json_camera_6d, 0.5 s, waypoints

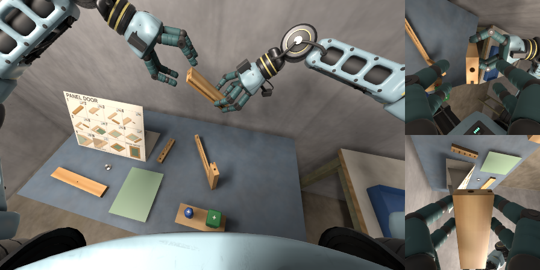R 59 -112 455, -71 41 57, 2 82 -57, 42, tips 19 -28 130, 19 30 131, -19 30 131, -19 -29 130. L -52 -171 370, 71 40 58, 71 -41 -58, 61, tips 19 39 131, 19 -39 131, -19 -39 131, -19 39 131. Base. Head 0 55. Camera 720, 0 -57 -82
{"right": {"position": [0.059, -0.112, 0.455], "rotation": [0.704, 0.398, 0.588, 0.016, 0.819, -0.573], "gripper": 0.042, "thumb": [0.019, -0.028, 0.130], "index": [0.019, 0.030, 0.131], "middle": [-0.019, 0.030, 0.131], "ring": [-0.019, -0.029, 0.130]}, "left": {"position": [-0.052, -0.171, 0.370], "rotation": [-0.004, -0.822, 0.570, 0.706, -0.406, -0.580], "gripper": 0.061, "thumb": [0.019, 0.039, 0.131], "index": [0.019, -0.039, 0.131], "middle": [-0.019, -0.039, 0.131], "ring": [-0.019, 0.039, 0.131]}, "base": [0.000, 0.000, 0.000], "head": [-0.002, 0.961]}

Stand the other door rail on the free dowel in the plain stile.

{"right": {"position": [0.061, -0.111, 0.454], "rotation": [0.707, 0.397, 0.585, 0.014, 0.820, -0.573], "gripper": 0.028, "thumb": [0.019, 0.000, 0.120], "index": [0.019, -0.014, 0.110], "middle": [-0.019, -0.014, 0.109], "ring": [-0.019, 0.014, 0.109]}, "left": {"position": [-0.032, -0.160, 0.387], "rotation": [-0.003, -0.819, 0.573, 0.706, -0.408, -0.579], "gripper": 0.051, "thumb": [0.019, 0.034, 0.131], "index": [0.019, -0.034, 0.131], "middle": [-0.019, -0.034, 0.131], "ring": [-0.019, 0.034, 0.131]}, "base": [0.000, 0.000, 0.000], "head": [0.001, 0.961]}
